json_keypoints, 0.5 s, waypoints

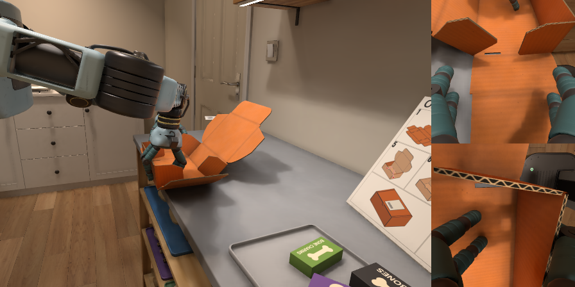R 423 -59 21, -15 0 -99, -99 1 15, 49, tips 19 -33 130, 19 32 131, -19 32 131, -19 -28 130. L 505 185 38, -9 -81 -58, -100 9 2, 112, tips 18 66 131, 19 -66 131, -19 -66 131, -19 66 131. Base. Camera 261 -812 335, 38 88 -28, 92 -38 3
{"right": {"points": [440.6, -59.2, 140.1, 456.6, -59.9, 16.2, 388.6, -58.9, 26.6], "thumb": [18.7, -32.7, 130.0], "index": [18.6, 32.3, 131.1], "middle": [-18.6, 32.0, 131.3], "ring": [-18.6, -28.4, 130.4]}, "left": {"points": [515.4, 282.2, 108.0, 439.4, 191.1, 39.7, 570.5, 178.9, 37.0], "thumb": [18.5, 66.2, 130.9], "index": [18.6, -66.0, 131.0], "middle": [-18.6, -66.3, 130.9], "ring": [-18.6, 66.3, 130.9]}, "base": [0.0, 0.0, 0.000]}

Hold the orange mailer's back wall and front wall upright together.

{"right": {"points": [442.7, -61.2, 131.5, 455.7, -61.5, 7.3, 388.0, -60.4, 19.3], "thumb": [18.9, -33.8, 130.9], "index": [18.6, 30.8, 131.1], "middle": [-18.6, 29.4, 131.0], "ring": [-18.6, -34.1, 131.4]}, "left": {"points": [542.8, 275.3, 70.1, 460.3, 172.3, 33.6, 590.5, 152.5, 32.9], "thumb": [18.4, 66.2, 130.9], "index": [18.6, -65.7, 130.7], "middle": [-18.6, -66.2, 131.0], "ring": [-18.6, 66.4, 130.7]}}
